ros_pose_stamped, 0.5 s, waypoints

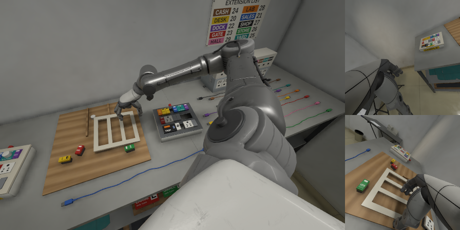R 577 -343 108, 2 1 -100, 66 75 2, 75, tips 11 6 134, 26 97 136, 7 97 135, -11 44 72. L 406 562 310, 0 0 -100, -100 0 0, 104, tips 9 10 133, 25 -112 135, 6 -113 135, -11 -113 131. Base. Head -52 46. Camera 102 -64 642, 42 -55 -72, -79 -61 0
right_pose: {position: {x: 0.5772, y: -0.3427, z: 0.1083}, orientation: {x: 0.354, y: 0.935, z: 0.010, w: 0.007}}
right_gripper: {position: 0.0745}
right_thumb: {thumb_x: 0.0112, thumb_y: 0.0059, thumb_z: 0.1341}
right_index: {index_x: 0.0258, index_y: 0.0966, index_z: 0.1356}
right_middle: {middle_x: 0.0065, middle_y: 0.0966, middle_z: 0.1355}
right_ring: {ring_x: -0.0105, ring_y: 0.0438, ring_z: 0.0716}
left_pose: {position: {x: 0.4060, y: 0.5616, z: 0.3099}, orientation: {x: 0.707, y: -0.707, z: -0.001, w: 0.000}}
left_gripper: {position: 0.1037}
left_thumb: {thumb_x: 0.0088, thumb_y: 0.0099, thumb_z: 0.1331}
left_index: {index_x: 0.0249, index_y: -0.1125, index_z: 0.1348}
left_middle: {middle_x: 0.0065, middle_y: -0.1126, middle_z: 0.1353}
left_ring: {ring_x: -0.0114, ring_y: -0.1132, ring_z: 0.1313}
base: {forward: 0.0000, left: 0.0000, turn_left: 0.000}
head: {pan: -0.916, tilt: 0.801}

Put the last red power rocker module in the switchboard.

right_pose: {position: {x: 0.6348, y: -0.1803, z: 0.1015}, orientation: {x: 0.059, y: 0.998, z: 0.005, w: -0.001}}
right_gripper: {position: 0.0749}
right_thumb: {thumb_x: 0.0114, thumb_y: 0.0056, thumb_z: 0.1341}
right_index: {index_x: 0.0258, index_y: 0.0967, index_z: 0.1356}
right_middle: {middle_x: 0.0063, middle_y: 0.0966, middle_z: 0.1355}
right_ring: {ring_x: -0.0105, ring_y: 0.0437, ring_z: 0.0713}
left_pose: {position: {x: 0.4061, y: 0.5622, z: 0.3094}, orientation: {x: 0.707, y: -0.707, z: -0.001, w: 0.000}}
base: {forward: 0.0000, left: 0.0001, turn_left: 0.000}
head: {pan: -0.914, tilt: 0.801}
